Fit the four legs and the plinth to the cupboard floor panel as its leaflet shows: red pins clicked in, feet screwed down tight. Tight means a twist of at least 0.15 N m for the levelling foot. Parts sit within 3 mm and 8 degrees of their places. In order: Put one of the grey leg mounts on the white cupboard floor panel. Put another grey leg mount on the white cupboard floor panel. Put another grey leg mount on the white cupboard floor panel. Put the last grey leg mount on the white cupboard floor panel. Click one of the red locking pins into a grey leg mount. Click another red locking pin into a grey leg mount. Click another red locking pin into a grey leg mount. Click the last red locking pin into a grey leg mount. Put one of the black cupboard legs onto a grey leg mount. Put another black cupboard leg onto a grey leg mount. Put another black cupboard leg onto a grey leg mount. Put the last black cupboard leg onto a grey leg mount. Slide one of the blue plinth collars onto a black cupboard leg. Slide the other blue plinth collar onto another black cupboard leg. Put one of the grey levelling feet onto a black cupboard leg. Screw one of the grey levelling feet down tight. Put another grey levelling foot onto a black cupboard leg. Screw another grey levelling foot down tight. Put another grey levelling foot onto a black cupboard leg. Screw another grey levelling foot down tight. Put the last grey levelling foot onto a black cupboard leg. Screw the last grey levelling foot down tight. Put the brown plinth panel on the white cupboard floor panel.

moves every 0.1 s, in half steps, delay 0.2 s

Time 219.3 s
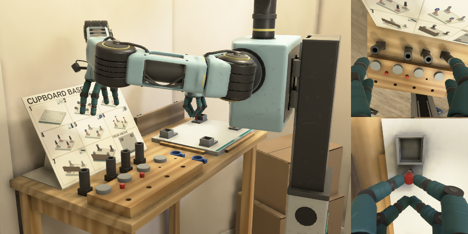C515 R520622696500600500584500445009t519487630i519512630m481505630r481494630e589548666 L441578558500600500539500592112t519566631i519434631m481434631r481566631e464536486

R501506496
R501508496
hold
hold
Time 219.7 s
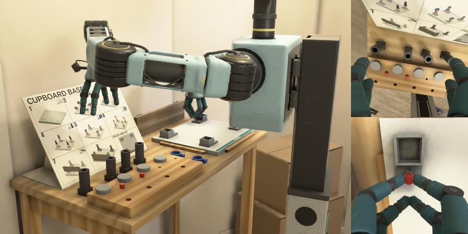C515 R521623696500600500584500445009t519487630i519512630m481505630r481494630e589548666 L441578558500600500539500592112t519566631i519434631m481434631r481566631e464536486

hold
hold
R501502498
R501506498
R501508498
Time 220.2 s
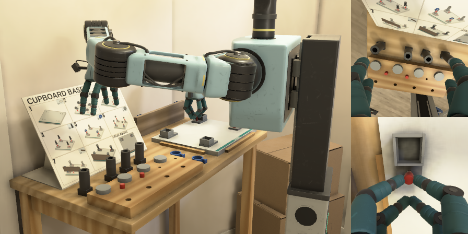C515 R521624696500600500584500445009t519487630i519512630m481505630r481494630e589548666 L441578558500600500539500592112t519566631i519434631m481434631r481566631e464536486

R501508498
Rt500513495i500480490m500482490r500518490
Rt500515493i500477488m500478487r500522487
R503504499t500518492i500474485m500475484r500525484
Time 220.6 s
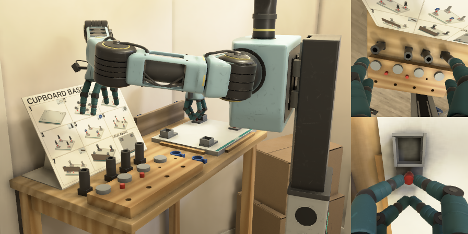C515 R521625696500600500584501445009t519487630i519512630m481505630r481494630e588549666 L441578558500600500539500592112t519566631i519434631m481434631r481566631e464536486

Rt500520490i500471482m500472481r500528481
Rt500521489i500468479m500470478r500530478
R501498496t500522488i500466478m500469477r500531477
R501492496
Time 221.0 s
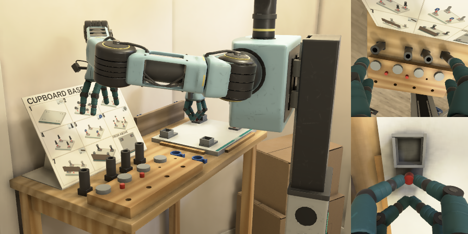C515 R521626696500600500584500445008t519487630i519511630m481505630r481495630e588549666 L441578558500600500539500592112t519566631i519434631m481434631r481566631e464536486

R501484498
R501478498t500517492i500473484m500475483r500525484
R501474496i500472484m500474483
R501480496t500520490i500469481m500471480r500528480
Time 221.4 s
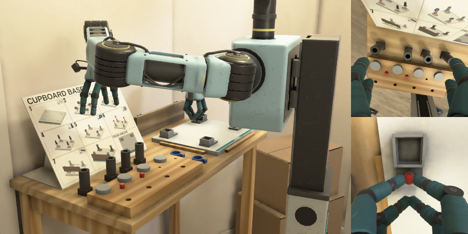C515 R521625696500600500584500445008t519488630i519511630m481505630r481495630e588549666 L441578559500600500539500592112t519566631i519434631m481434631r481566631e464536486

Rt500515494i500476487m500478487r500522487
Rt500509497i500484493m500486493r500514493
hold
Rm500485492
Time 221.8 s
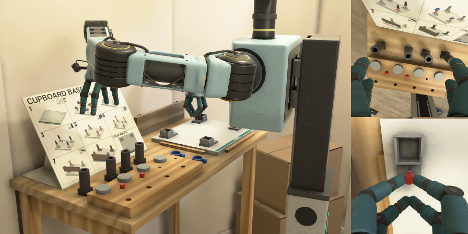C515 R521622696500600500584501445008t519487630i519512630m481505630r481495630e589548665 L441578558500600500539500592112t519566631i519434631m481434631r481566631e464536486

hold
R501500496
R501504496
R501506498
R501506498
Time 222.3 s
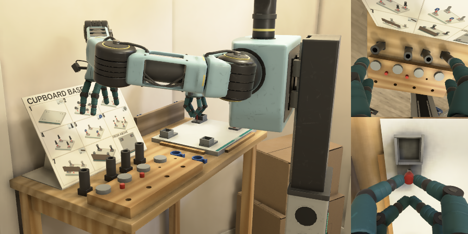C515 R521622696500600500584500445009t519487631i519512630m481505630r481494630e589548665 L441578558500600500539500592112t519566631i519434631m481434631r481566631e464536486

R501506498
R501508496
hold
hold
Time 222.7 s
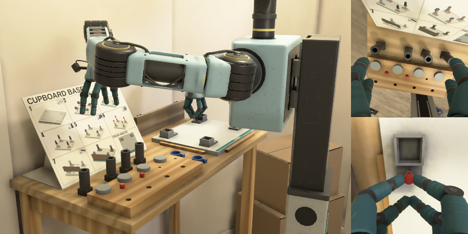C515 R521624696500600500584500445009t519487631i519512630m481505630r481494630e589548666 L441578558500600500539500592112t519566631i519434631m481434631r481566631e464536486

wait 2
R501502498
R501506498
R501508498
R501508498
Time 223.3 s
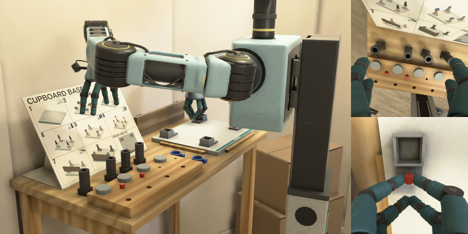C515 R521625696500600500584500445009t519487631i519512630m481505630r481494630e589548666 L441578558500600500539500592112t519566631i519434631m481434631r481566631e464536486

Rt500513495i500480491m500482490r500518490
Rt500515493i500477488m500478487r500522487
Rt500518492i500473485m500475484r500525484
Rt500520490i500470482m500472481r500527481
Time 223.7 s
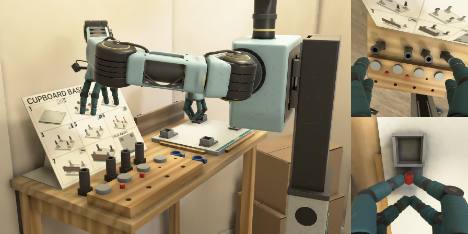C515 R521626696500600500584500445009t519487630i519512630m481505630r481494630e588549666 L441578558500600500539500592112t519566631i519434631m481434631r481566631e464536486

Rt500521489i500468479m500470478r500530478
Rt500522488i500466477m500469476r500531477
R501492498
R501484498
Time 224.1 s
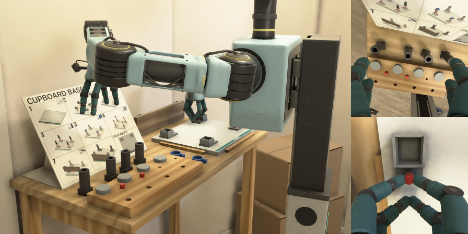C515 R521626696500600500584500445008t519488630i519512630m481505630r481495630e588549666 L441578558500600500539500592112t519566631i519434631m481434631r481566631e464536486

R501478498t500520490i500469481m500472480r500528480
R501474496i500468479m500470479r500530479
R501480496t500522489i500466478m500469477r500531477
Rt500517492i500473484m500475484r500525484
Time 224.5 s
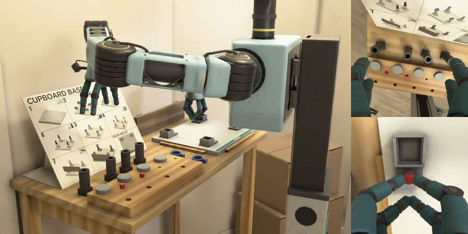C515 R521624696500600500584500445007t519488630i519512630m481505630r481495630e589548666 L441578559500600500539500592112t519566631i519434631m481434631r481566631e464536486

Rt500511496i500481491m500483491r500517491
Rt500509497i500484493m500486493r500514493
hold
Rm500485492
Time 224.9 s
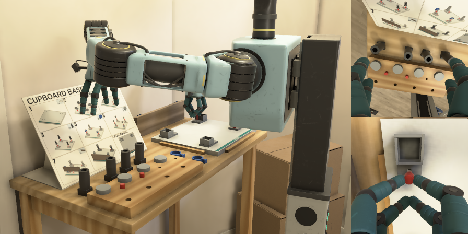C515 R521622696500600500584501445008t519487630i519512630m481505630r481495630e589548665 L441578558500600500539500592112t519566631i519434631m481434631r481566631e464536486

R501500496
R501504498
hold
R501504498
R501506496
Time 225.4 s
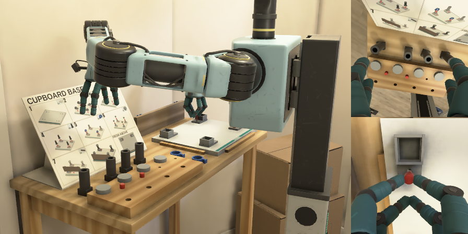C515 R521622696500600500584500445009t519487631i519512630m481505630r481494630e589548665 L441578558500600500539500592112t519566631i519434631m481434631r481566631e464536486

R501508496
R501506496
hold
hold
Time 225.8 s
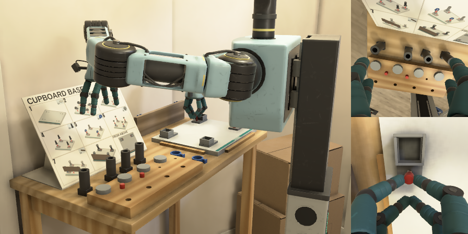C515 R521624696500600500584500445009t519487631i519512630m481505630r481494630e589548666 L441578558500600500539500592112t519566631i519434631m481434631r481566631e464536486

R501498498
hold
hold
R501502498
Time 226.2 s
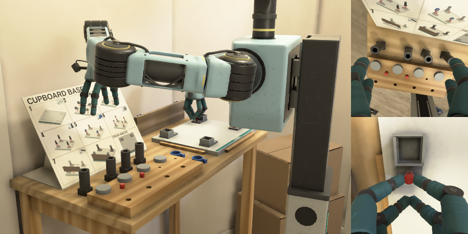C515 R521624696500600500584500445009t519487631i519512630m481505630r481494630e588549666 L441578558500600500539500592112t519566631i519434631m481434631r481566631e464536486

R501506498
R501508498
R501508498
Rt500513494i501480490m500482489r500518489
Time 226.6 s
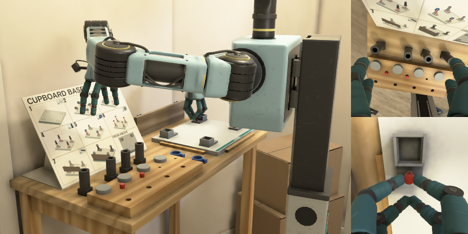C515 R521625696500600500584500445009t519487631i519512630m481505630r481494630e588549666 L441578558500600500539500592112t519566631i519434631m481434631r481566631e464536486

Rt500515493i501477488m500478487r500522487
Rt500517492i501473485m500475484r500525484
Rt500519491i501470482m500472481r500527482
Rt500521489i501467479m500470478r500530478
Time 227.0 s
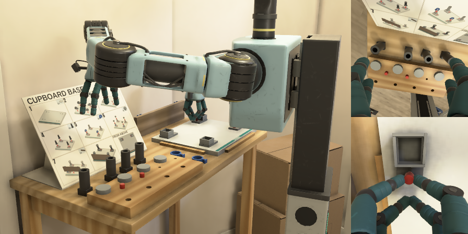C515 R521626696500600500584500445008t519487630i519512630m481505630r481495630e588549666 L441578558500600500539500592112t519566631i519434631m481434631r481566631e464536486

Rt500522488i501466477m500469476r500531477
R501494496
R501486496
R501478498t499520490i501469481m500472480r500529480
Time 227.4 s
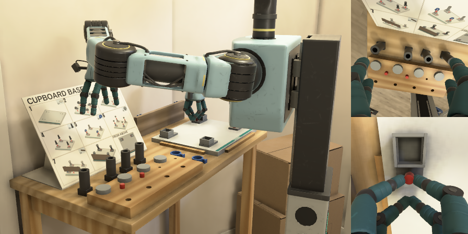C515 R521626696500600500584500445007t519488630i519511630m481504630r481495630e588549666 L441578558500600500539500592112t519566631i519434631m481434631r481566631e464536486

R501474498t499521489i501468479m500470478r500530478
R501480496t500522489i501466478m500469477r500531477
R501490496t500517492i501473484m500475484r500525484
Rt500511496i501481491m500483491r500517491
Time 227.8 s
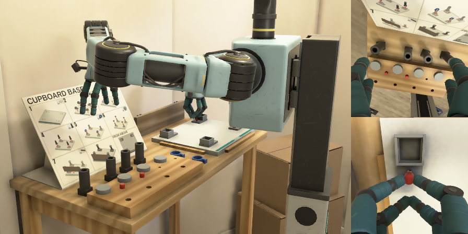C515 R521623696499600500584501445007t518488630i519511630m481504630r481495630e589548666 L441578558500600500539500592112t519566631i519434631m481434631r481566631e464536486

Rt500509497i501484493m500486493r500514493
Rm500486492
Rm500485492
R501500498
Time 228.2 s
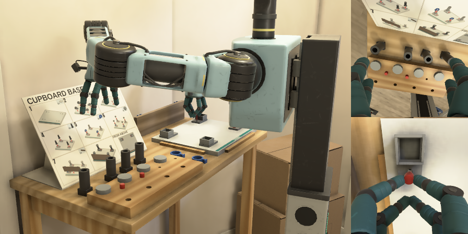C515 R521622696500600500584500445009t518487631i519512630m481505630r481494630e589548665 L441578558500600500539500592112t519566631i519434631m481434631r481566631e464536486

R501502498
R501504498
R501504498
R501506498
R501508496
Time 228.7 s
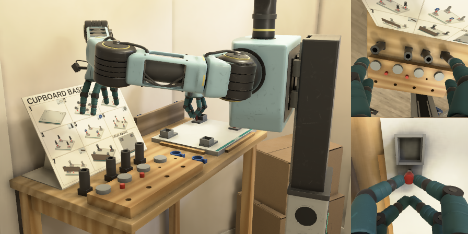C515 R520623696500600500584500445009t518487631i519512630m481505630r481494630e589548666 L441578558500600500539500592112t519566631i519434631m481434631r481566631e464536486

hold
hold
hold
R501502498
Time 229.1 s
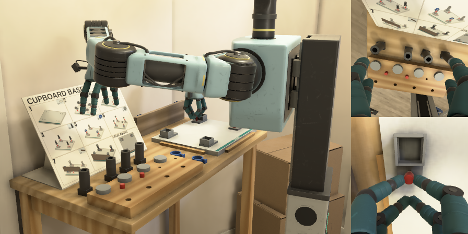C515 R520624696500600500584500445009t518487631i519512630m481505630r481494630e588549666 L441578558500600500539500592112t519566631i519434631m481434631r481566631e464536486

R501506498
R501508498
R501508498
Rt500513495i500480490m500482490r500518490
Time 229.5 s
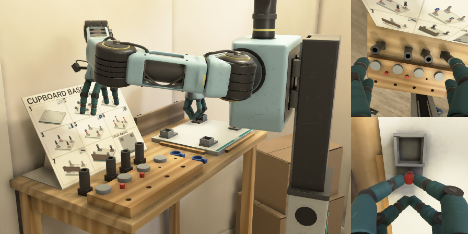C515 R520625696500600500584500445009t518487631i519512630m481505630r481494630e588549666 L441578558500600500539500592112t519566631i519434631m481434631r481566631e464536486

Rt500515493i500477488m500478487r500522487
Rt500517492i500474485m500475484r500525484
Rt500520490i500471482m500472481r500528481
Rt500521489i500468479m500470478r500530478
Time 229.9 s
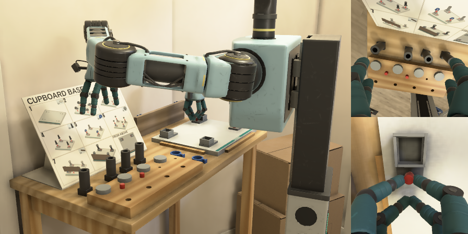C515 R520626696500600500584500445008t518487630i519512630m481505630r481495630e588549666 L441578558500600500539500592112t519566631i519434631m481434631r481566631e464536486

Rt500522488i500467478m500469476r500531477
R501494498
R501486498
R501478498t500520490i500469481m500472480r500528480
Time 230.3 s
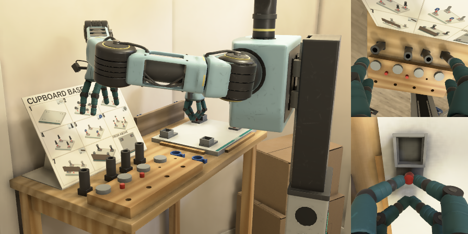C515 R520626696500600500584500445007t518488630i519511630m481504630r481495630e588549666 L441578558500600500539500592112t519566631i519434631m481434631r481566631e464536486

R501474496t500521489i500468479m500470478r500530478
R501480496t500522489i500467478m500469477r500531477
Rt500517492i500473485m500475484r500525484
Rt500511496i499481491m500483491r500517491
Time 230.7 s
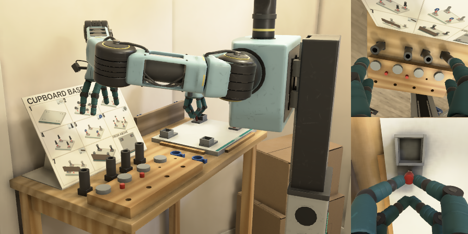C515 R520623696500600500584500445007t518488630i519511630m481504630r481495630e589548666 L441578558500600500539500592112t519566631i519434631m481434631r481566631e464536486

Rt500509497i499484493m500486493r500514493
Rm500486492r500514492
Ri499484492m500485492
R503500497501500503500
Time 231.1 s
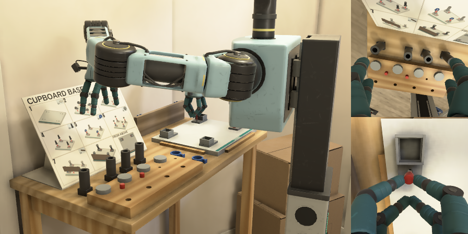C515 R520622696500600500584500445009t518487631i519512630m481505630r481494630e589548666 L441578558500600500539500592112t519566631i519434631m481434631r481566631e464536486

R503504497500500504500
R503508497
R501512496501500503500
R501510496
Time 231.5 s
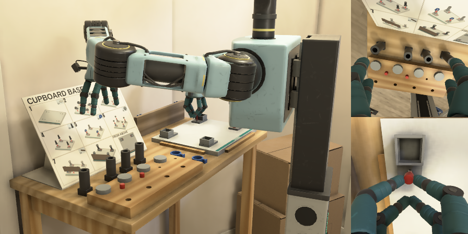C515 R521623696498600500584502445009t518487631i519512630m481505630r481494630e590548665 L441578558500600500539500592112t519566631i519434631m481434631r481566631e464536486

R501510496
R501508496
R501508496
Rt501512495i499482492m500483491r500517491
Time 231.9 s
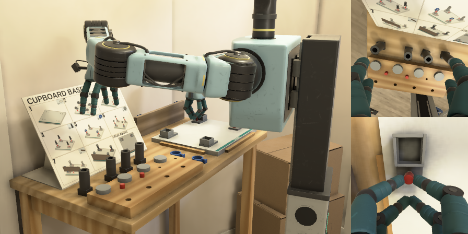C515 R521625696498600501584503445009t518487631i519511630m481505630r481494630e590548665 L441578558500600500539500592112t519566631i519434631m481434631r481566631e464536486

Rt501514494i499479490m500480488r500520489
R503504499t500517492i499476487m500477485r500523486
Rt500519491i499472484m500474482r500526483
Rt500521489i499469481m500471479r500529480
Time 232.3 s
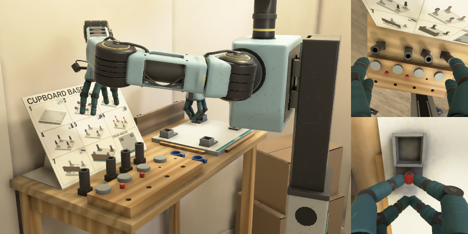C515 R521626696497600501584503445008t519487630i519511630m481505630r481494630e590549665 L441578558500600500539500592112t519566631i519434631m481434631r481566631e464536486

Rt500516492i499475486m500476485r500524485
R501498496t500506498i500491496m500492496r500509496
R501496496t500498500i500501500m500501500r500499500
R501492498t500497500i500503500m500503500r500497500
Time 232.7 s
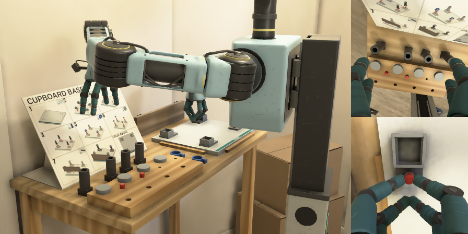C515 R521626696497600501584503445008t519488630i519512630m481505630r481494630e590549665 L441578558500600500539500592112t519566631i519434631m481434631r481566631e464536486

R501486498t500495500i500505500m500505500r500495500
R500480500499500497500
R500478500498500495500t500498500m500504500r500496500
R501484498i500501500m500507500r500493500
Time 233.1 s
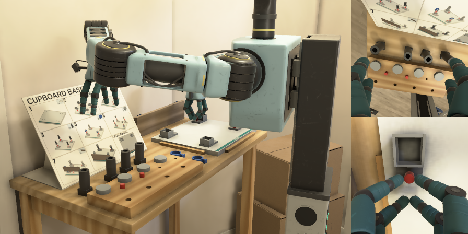C515 R521625696498600501584502445016t519483630i519516630m481509630r481491630e590549665 L441578558500600500539500592112t519566631i519434631m481434631r481566631e464536486

Rt500500501m500507501r500493501
R501496498i500500501
hold
Ri500501501m500502500
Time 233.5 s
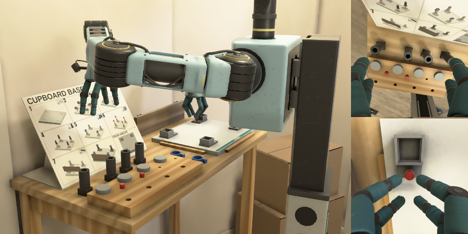C515 R521622696500600500584500445019t519482631i519517630m481515631r481484631e589548665 L441578558500600500539500592112t519566631i519434631m481434631r481566631e464536486

Rt500505500i500495500m500495500r500505500
hold
Rt500506500i500495500r500505500
Rt500506500i500495500m500495500r500505500
Rt500505500i500495500m500495500r500505500
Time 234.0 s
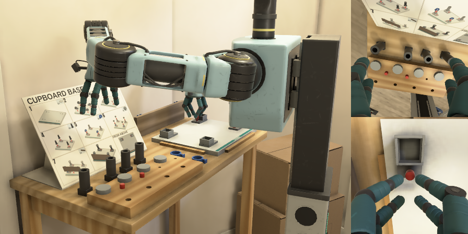C515 R521622696500600500584500445013t519485631i519515631m481514631r481486631e589548666 L441578558500600500539500592112t519566631i519434631m481434631r481566631e464536486

Rt500506500i500495500m500495500r500505500
Rt500506500i500495500m500495500r500505500
Ri500495500m500495500r500505500
Rt500504498i500494498m500494498r500506498
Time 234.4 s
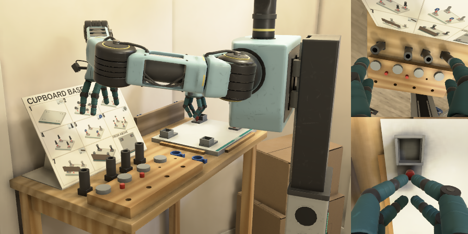C515 R521622696500600500584500445001t519492631i519509631m481509631r481491631e589548666 L441578558500600500539500592112t519566631i519434631m481434631r481566631e464536486

R501502496t500506497i500491496m500491496r500509496
R501508496t500504498i500494497m500494497r500506497
R501512496t500507498i500490496m500490496r500510496
R503516499t500507497
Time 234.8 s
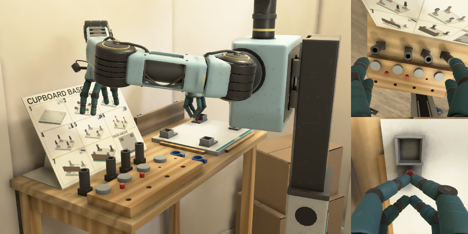C515 R521622696500600500584500445000t519495631i519507631m481506631r481494631e589548666 L441578558500600500539500592112t519566631i519434631m481434631r481566631e464536486

R503516499
R503518499
R503522499
R503522499
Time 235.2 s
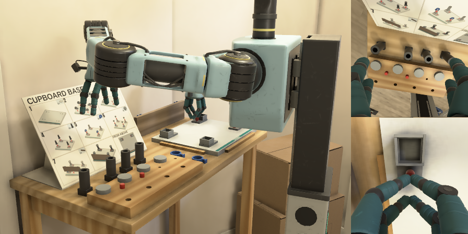C515 R521624696500600500584500445000t519495631i519508632m481506631r481494631e588549666 L441578558500600500539500592112t519566631i519434631m481434631r481566631e464536486

R503518499
hold
hold
hold
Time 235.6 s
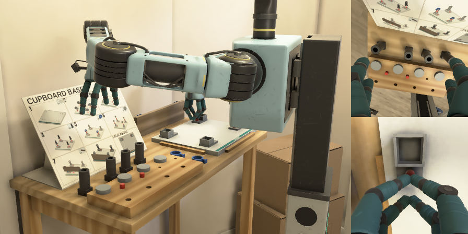C515 R521625696500600501584500445000t519495631i519507631m481506631r481494631e588549666 L441578558500600500539500592112t519566631i519434631m481434631r481566631e464536486

R503506499t500505498i500491496m500492496r500508496
R503498499t500498499i500499498m500500498r500500498
Rt500489500i500509499m500510499r500490499
R503496499t500485500i500513500m500514500r500486500
hold
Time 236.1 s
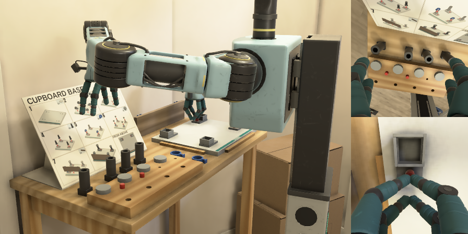C515 R521625696500600501584500445000t519495631i519507631m481506631r481494631e588549666 L441578558500600500539500592112t519566631i519434631m481434631r481566631e464536486

R501488496
R501476496r500497500
R501464498
R501454498
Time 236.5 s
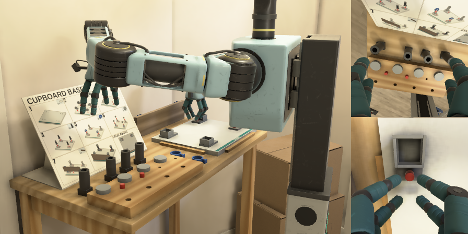C515 R521625696500600500584500445022t519480631i519519631m481519631r481481631e588549666 L441578558500600500539500592112t519566631i519434631m481434631r481566631e464536486

R501454498
R501466496
hold
hold
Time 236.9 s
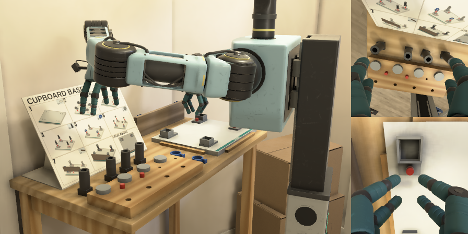C515 R521618697500600500584500445024t519480631i519520631m481520631r481480631e590548665 L441578558500600500539500592112t519566631i519434631m481434631r481566631e464536486

hold
B499501501
B494505509
B484512525
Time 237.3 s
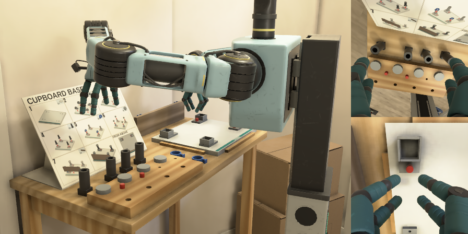C515 R521616696500600500584500445024t519480631i519520631m481520631r481480631e590547665 L441578558500600500539500592112t519566631i519434631m481434631r481566631e464536486

B472520542
B463527556
B457531564
B455532567
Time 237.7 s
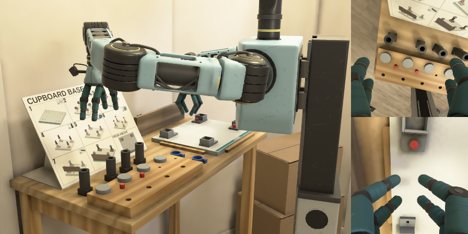C515 R512616684500600499588500453024t519480631i519520631m481520631r481480631e586547660 L444579539500600499531501595112t519566631i519434631m481434631r481566631e471536472

B458531564
B464526555
B473520542
B484512525
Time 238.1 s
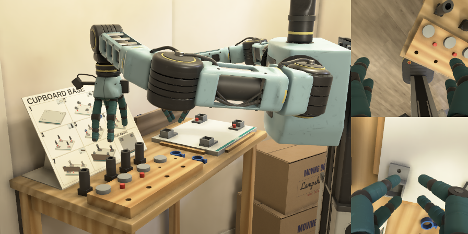C515 R499615650500600500596500470024t519480631i519520631m481520631r481480631e574547642 L459578495500600500512500599112t519566631i519434631m481434631r481566631e497536436

hold
hold
hold
hold
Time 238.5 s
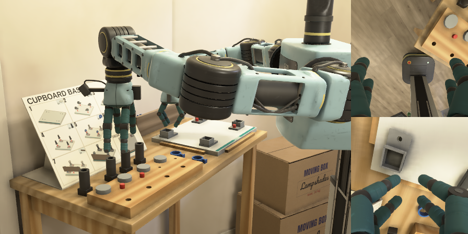C515 R495615639500600500597500476024t519480631i519520631m481520631r481480631e570547633 L465578482500600500506500600112t519566631i519434631m481434631r481566631e511536422

hold
hold
hold
hold
